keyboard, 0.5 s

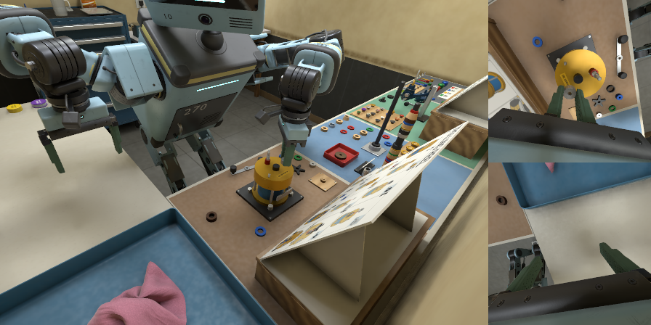R -319 366 475, 0 100 0, -75 0 -66, 110. L 139 416 573, 0 100 0, -8 0 100, 22. Base. Camera 577, 4 61 79, 100 -6 0

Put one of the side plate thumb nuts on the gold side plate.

L> a38 f20 s20 q23 x9
